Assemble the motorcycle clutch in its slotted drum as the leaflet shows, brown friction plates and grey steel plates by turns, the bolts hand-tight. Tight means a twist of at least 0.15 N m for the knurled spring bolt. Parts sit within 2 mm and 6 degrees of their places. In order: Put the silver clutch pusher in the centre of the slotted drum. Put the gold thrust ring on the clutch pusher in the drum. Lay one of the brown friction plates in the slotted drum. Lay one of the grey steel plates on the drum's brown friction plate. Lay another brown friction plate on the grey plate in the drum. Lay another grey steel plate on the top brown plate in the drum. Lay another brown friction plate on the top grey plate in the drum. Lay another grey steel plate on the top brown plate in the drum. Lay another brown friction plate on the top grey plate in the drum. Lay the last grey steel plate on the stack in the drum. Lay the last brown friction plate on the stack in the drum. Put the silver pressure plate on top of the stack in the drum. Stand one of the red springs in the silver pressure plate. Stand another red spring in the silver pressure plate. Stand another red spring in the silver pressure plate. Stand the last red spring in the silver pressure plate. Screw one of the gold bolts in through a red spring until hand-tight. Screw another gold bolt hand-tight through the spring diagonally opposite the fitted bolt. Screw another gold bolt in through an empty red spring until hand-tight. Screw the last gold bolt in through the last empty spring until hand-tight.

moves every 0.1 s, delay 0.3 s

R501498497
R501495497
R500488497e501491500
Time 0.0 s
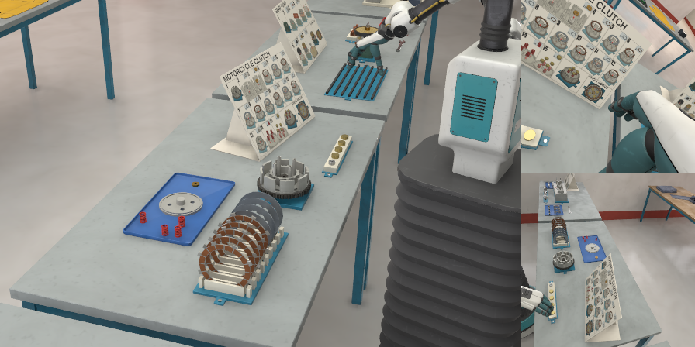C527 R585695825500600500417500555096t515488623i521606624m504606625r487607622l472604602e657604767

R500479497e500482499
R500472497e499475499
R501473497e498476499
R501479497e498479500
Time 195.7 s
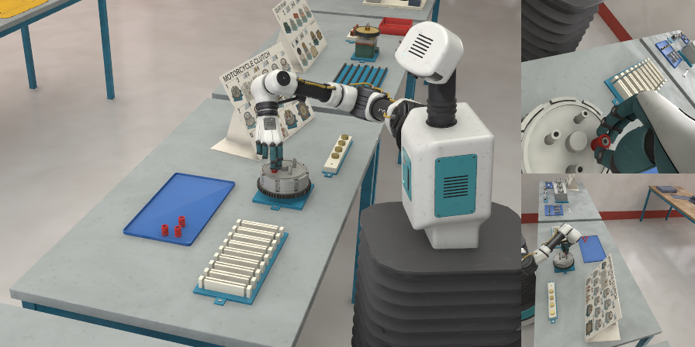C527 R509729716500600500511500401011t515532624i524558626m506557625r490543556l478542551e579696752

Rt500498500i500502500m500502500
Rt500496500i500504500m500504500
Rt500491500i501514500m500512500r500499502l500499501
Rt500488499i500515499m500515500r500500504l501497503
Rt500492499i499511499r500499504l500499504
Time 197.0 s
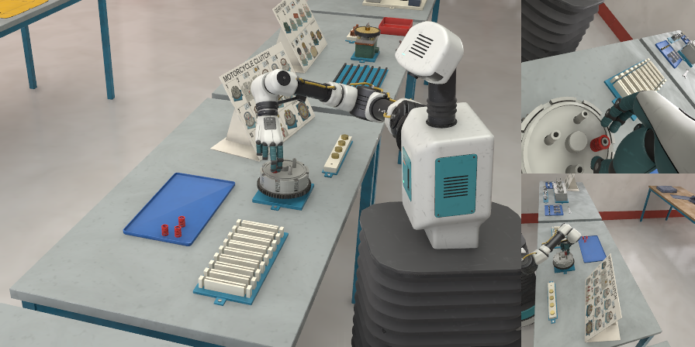C527 R509729716500600500511500401040t515519625i523574625m506574625r490541564l478539559e579696752

R466483501492517500500
R452485502489518500500
R442488502487519499500
R436491502486519499500
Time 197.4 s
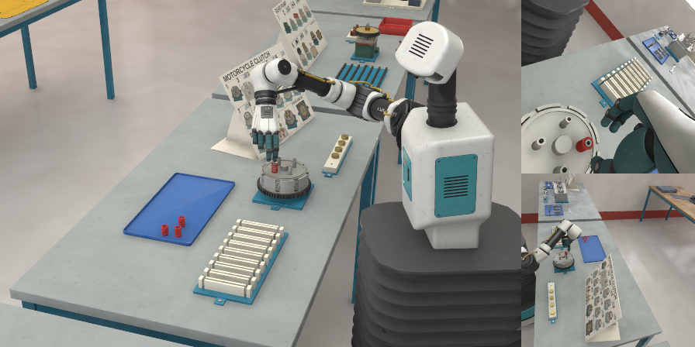C527 R505720716500600497500497400040t515519625i523574625m506574625r490540565l478539559e575697751

R435493501486519500500
R436495499487518500500
R437497494489517500500
R440501485492515500500
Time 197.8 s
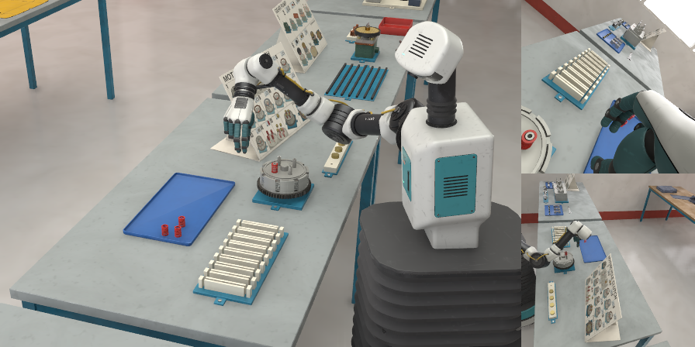C527 R483716717499598480476481405040t515520625i523574625m506574625r490540566l478539559e556709738

R443504474496513500500
R450508463501510500500
R460511453506507499500
R471515444511504498500
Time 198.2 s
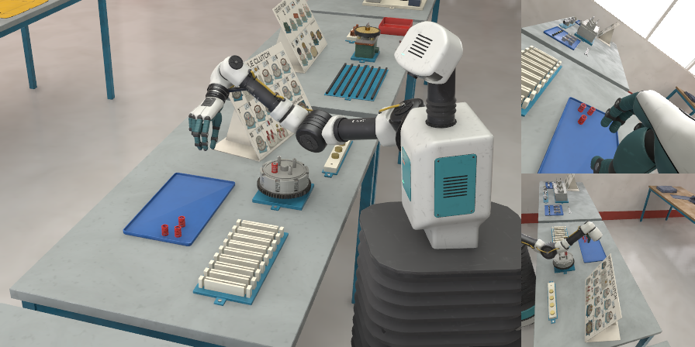C527 R458715714494593465455466417040t515520625i523574625m506574625r490540566l478539559e537707723

R480517439515501498500
R487520436516499497500
R490522437516499497500
R493524443515500497500
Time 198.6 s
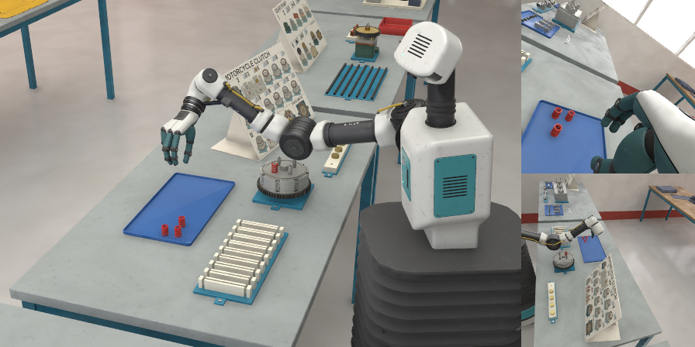C527 R441720697494595470446472421040t515520625i523574625m506574625r490540566l478539559e526706706

R494525452513503497500
R496525466509505498500
R498522480506506499500
R500516491503505500500
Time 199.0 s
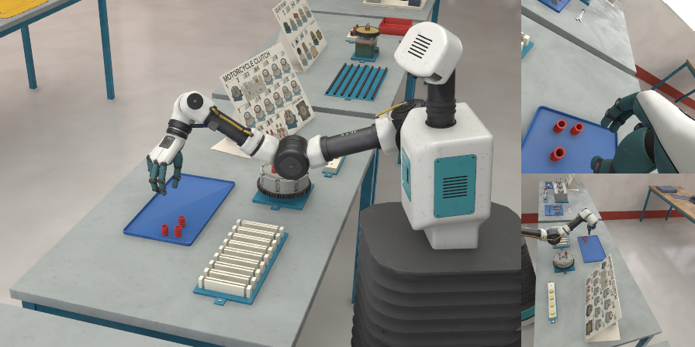C527 R437729674498600491446491416040t515520625i523574625m506574625r490540566l478539559e521710685

R501506496
hold
hold
hold
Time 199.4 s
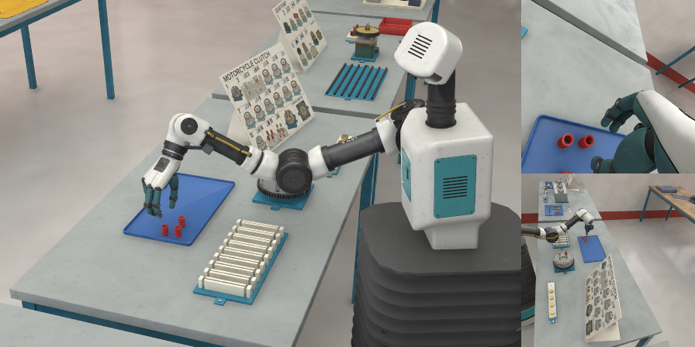C527 R435738665500600500440500420040t515520625i523574625m506574625r490540566l478539559e522714675

R501507496t500506500i500496501m500496501
R500515493
R500520492i500496500m500495500
R500518494t500505500i500493500m500494500
R501517497500501500500t500505500i500493500m500494500
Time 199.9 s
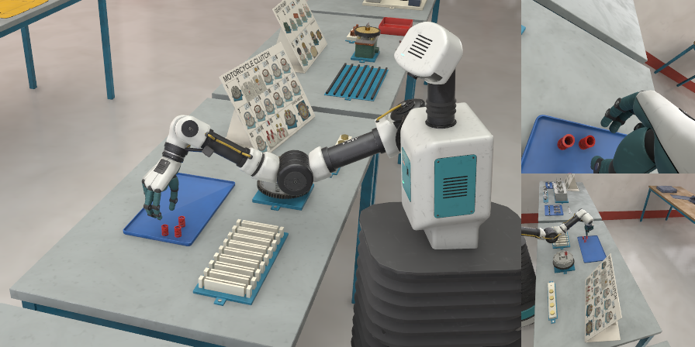C527 R435739664500600500440500420038t515520625i523574625m506574625r490540566l478539559e522715674

R501514499t500505500m500495500
R501507500t500505500i500493500m500494500
Rt500505500i500493500m500494500
Rt500505500i500493500m500494500
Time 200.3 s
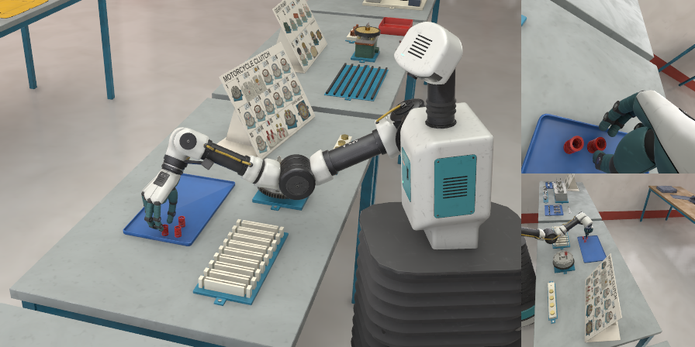C527 R435748662500600500440500420024t515528625i524566626m506567626r490540566l478539559e524717673

Rt500500499i500498499m500494499
Rt500503499i500496499m500498499
Rt501508497i499495498m500498498r500500499
Rt501514496i499494498m500497498r500500497l501500497
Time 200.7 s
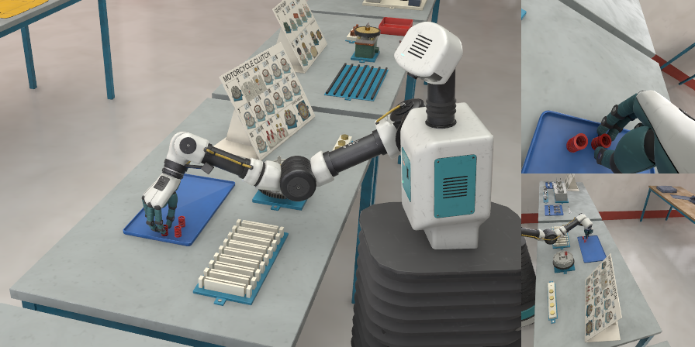C527 R435750662500600500439500421013t515532625i524560626m506560626r490540566l478539559e524718673

Rt501511497
Rr500500497
Rt502510498r500500497l501501497
hold
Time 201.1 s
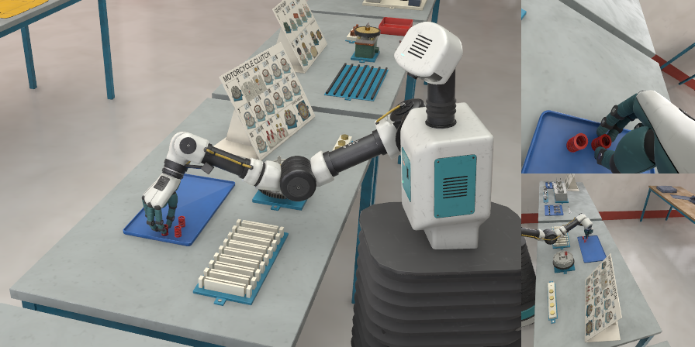C527 R435750662500600500439500421012t515532624i524559626m506559625r490540565l478539559e524718673

R502497499i499494498r500500497
Rt502511497r500500497l500500498
Rl500500498
Ri498493498r500501497
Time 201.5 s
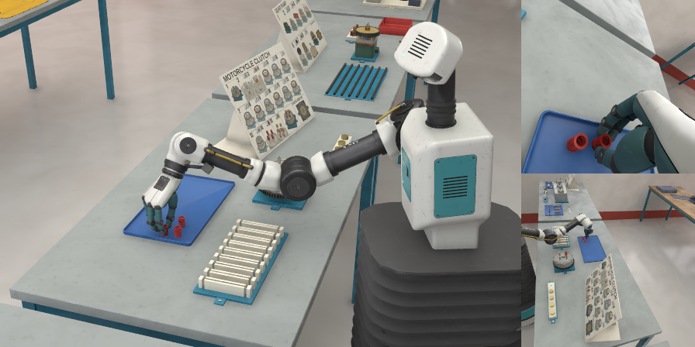C527 R435750662500600500439500421011t515532624i524559626m507559625r490540561l479540555e524718673

Rm499496498l500501498
Rt502511497
Rm500495498r499501499
Rt502512497l500501499
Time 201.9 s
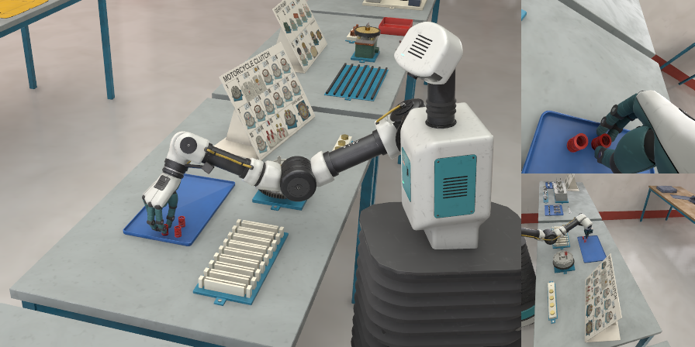C527 R435750662500600500439500421011t515533625i524559626m507559625r490540558l479540553e524718673

R501495499i499492497r499501499
R501490499t501513496r500502499
R501486499
R501485499
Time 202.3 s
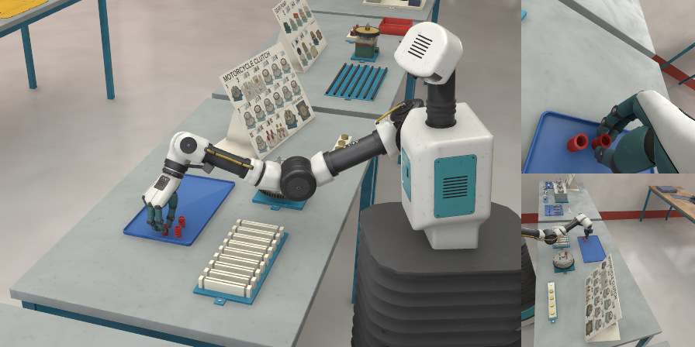C527 R435750662500600500439500421011t515533625i524559626m506559625r490542557l479541551e524718673

R501488499
hold
hold
hold
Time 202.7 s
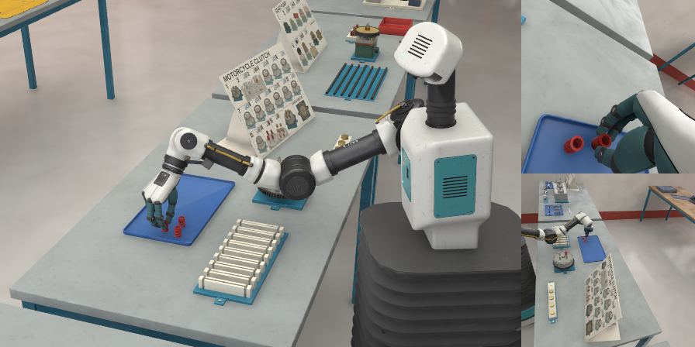C527 R435746662500600500439500421011t515533625i525559626m507559625r490543556l478542550e523717673

R502497499
R502492499e499491501
R501485499e500482501
R501477499e501472501
R502474499e501468501
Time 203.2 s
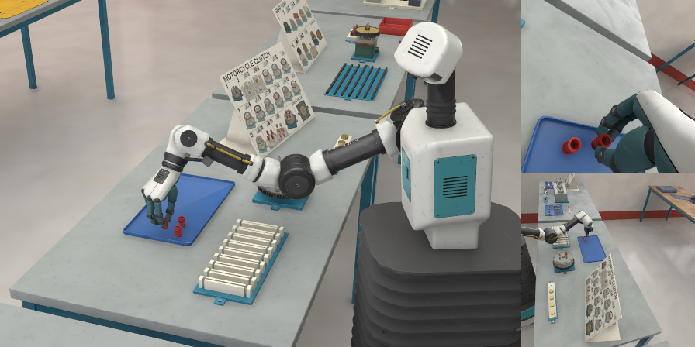C527 R435745662500600500439500421011t515533625i525559626m507559625r490543556l478542550e523716673

R502470499e501466501
R501472499t503513496e501467501
R501474499e501468501
R501476499e501469501
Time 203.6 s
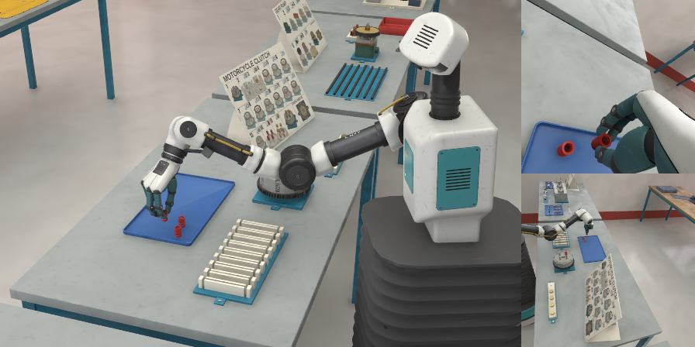C527 R435737662500600500439500421011t515533624i525559626m507559625r490543556l478542550e524708673

R501477499e501470501
R501479499e501471501
R501480499e501472501
R501479499500500501500e501472501
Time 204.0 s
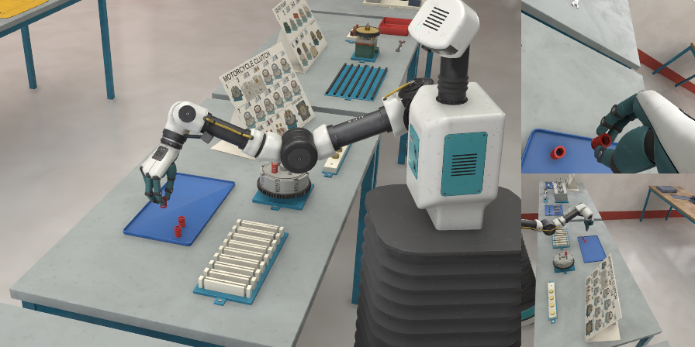C527 R435727662500600500439500421011t515533625i525559626m507559625r490543556l478542550e524696673

R502478499e501471501
R502475499e501468501
R502475499e500466501
R501474499e500466500
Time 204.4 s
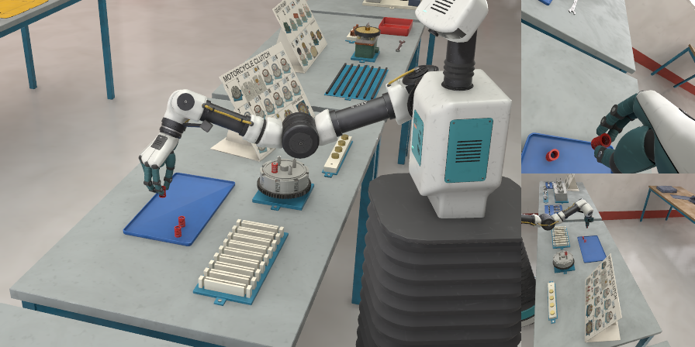C527 R435719662500600500439500421011t515533625i525559626m507559625r490543556l478542550e524685673

R502475499e500467500
R502474499e500467501
R502475499e499468501
R502476499500500500500e499468500
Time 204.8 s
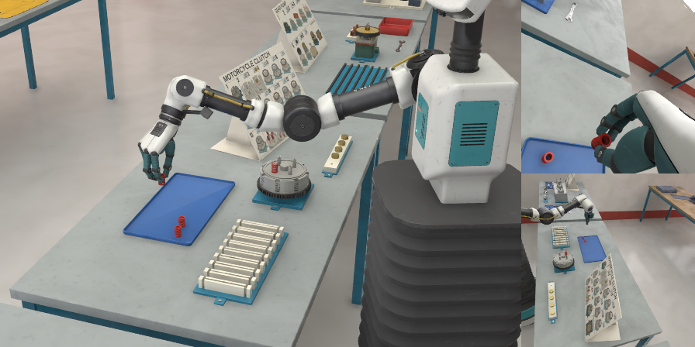C527 R435710662500600500439500420011t515533625i525559626m507559625r490543556l478542550e525673673

R502479499e499469500
R502483499e499474500
R502489499
R502495499
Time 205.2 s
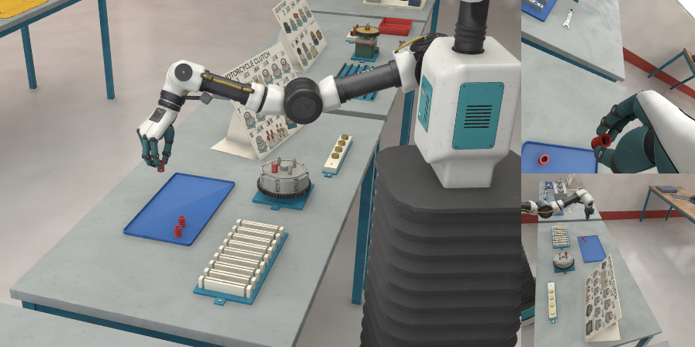C527 R435700662500600500439500420011t515533625i525559626m507559625r490543556l478542550e525661673

hold
hold
hold
hold
